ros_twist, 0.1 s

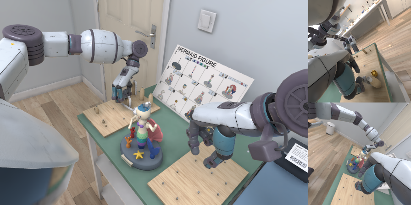R 517 -60 273, 0 0 -100, 18 98 0, 7, tips 21 39 153, 24 78 155, 9 54 93. L 665 459 42, -2 -17 -99, 94 33 -7, 6, tips 24 -40 133, 27 -77 136, 9 -55 93. Camera 239 -167 609, 57 56 -60, 74 -67 8

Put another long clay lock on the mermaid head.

right_twist: {linear: {x: 0.000, y: 0.001, z: 0.000}, angular: {x: 0.00, y: 0.00, z: 0.00}}
right_gripper: {position: 0.006}
right_thumb: {thumb_x: 0.000, thumb_y: 0.000, thumb_z: 0.000}
right_index: {index_x: 0.000, index_y: 0.000, index_z: 0.000}
right_middle: {middle_x: 0.000, middle_y: 0.000, middle_z: 0.000}
left_twist: {linear: {x: -0.002, y: 0.003, z: -0.012}, angular: {x: 0.00, y: 0.00, z: 0.00}}
left_gripper: {position: 0.005}
left_thumb: {thumb_x: 0.000, thumb_y: 0.000, thumb_z: 0.000}
left_index: {index_x: 0.000, index_y: 0.000, index_z: 0.000}
left_middle: {middle_x: 0.000, middle_y: 0.000, middle_z: 0.000}
